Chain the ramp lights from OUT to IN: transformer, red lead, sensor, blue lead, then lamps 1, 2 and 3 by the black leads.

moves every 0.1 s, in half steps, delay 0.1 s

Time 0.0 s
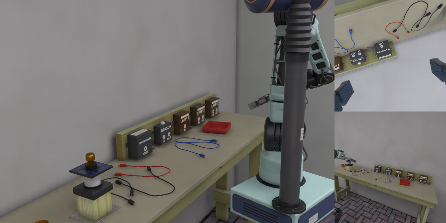C515 R582591610422548539452493413138e590504532

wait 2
B501498500
B502495501
B504492501
B505490502
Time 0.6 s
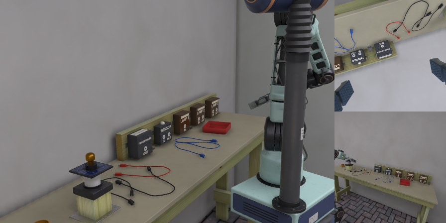C515 R582591612422548539452493413138e590504533

B506488502
B506486502
B507484503
B509482503
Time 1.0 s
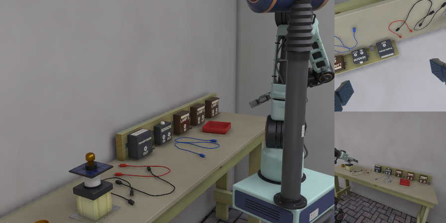C515 R584591617422548539452493412138e592504538

B510480503
B511477504
B512475505
B513474505
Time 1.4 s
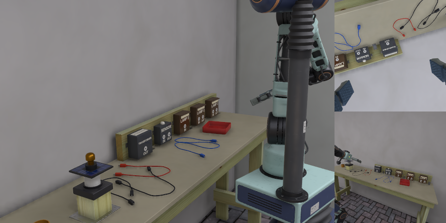C515 R587591628421548538454493412138e597504550

B514472504
B514471504
B515469505
B516467506
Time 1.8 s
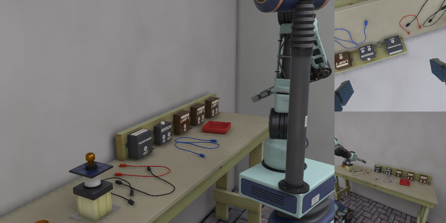C515 R591591639421548537455493411138e600504559

B516466506
B516465506
B517464506
B518463506
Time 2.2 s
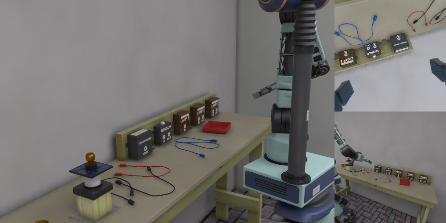C515 R595591654420548535456493410138e606504574

B519462506
B519461507
B519460507
B519460507
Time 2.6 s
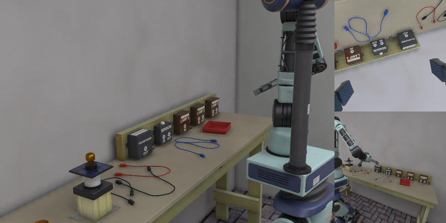C515 R600591674419548534458493409138e614504596

B519460507
B520460507
B520460506
B519461506
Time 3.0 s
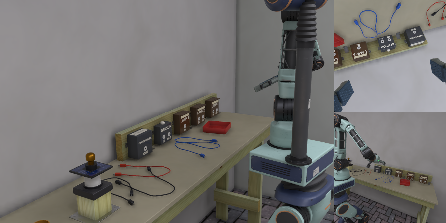C515 R604591693419548532460493409138e620504615

B519461507
B519460507
B519461506
B518463506
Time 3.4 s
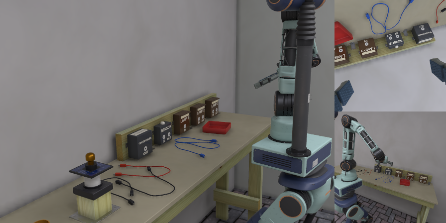C515 R608591711418548530462493408138e625504633

B518463506
B517463506
B517465506
B516466506
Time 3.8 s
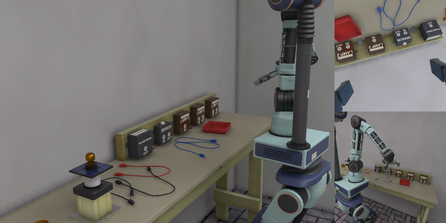C515 R611591725417548529463493407138e629504646

B516467506
B515468506
B514471505
B514472504
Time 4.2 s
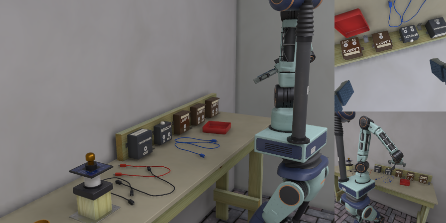C515 R614591740417548527465493407138e633504661

B513474504
B512476504
B511477504
B510479504
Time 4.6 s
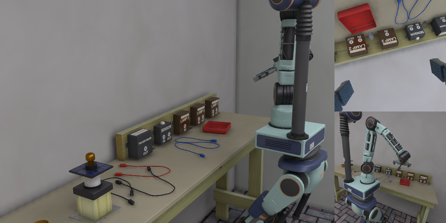C515 R616591752417548526466493406138e636504674

B509482503
B507484503
B506486502
B506488502
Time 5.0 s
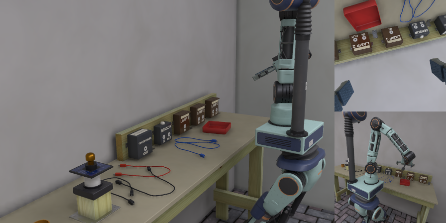C515 R617591760416548525467493406138e638504684

B505490502
B504493501
B502495501
hold
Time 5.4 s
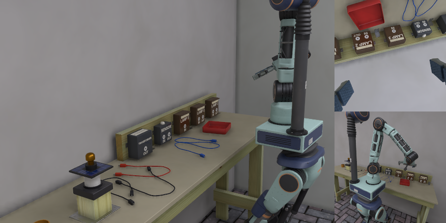C515 R618591764416548525468493406138e639504688

hold
hold
hold
hold
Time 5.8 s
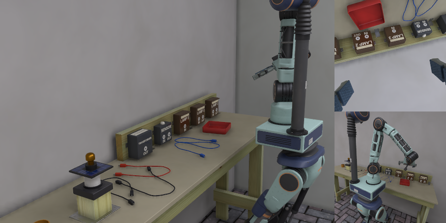C515 R618591764416548525468493406138e639504688

hold
R498502499
R494504498499496497500
R487510498501492496500
R479516498501488491500
R473520497502484489500
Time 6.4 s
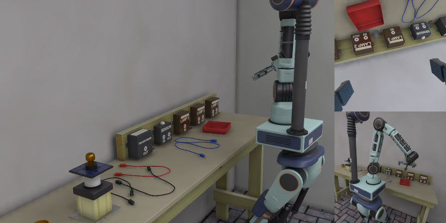C515 R616592764416550523470494405138e639504689

R468524494502480487500
R464528493503474485500
R458532491505470482500
R453536491506468480500
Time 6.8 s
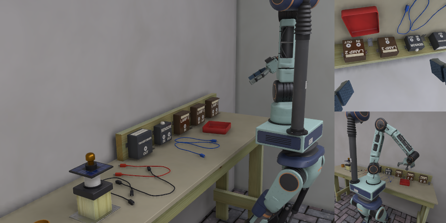C515 R609598763420559509488498401138e637505693

R450538489507464478500
R446540488511460476500e474504521
R441542488514456476500e468504520
R436542484515452477500e466506518
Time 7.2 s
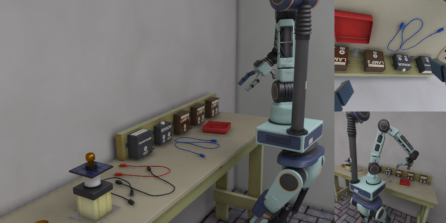C515 R598606760431572492517505402138e632506697

R436542484518450476500e467506517
R431542485522446478500e462506514
R424540484523444479500e459506511
R419538480525442480500e455508506
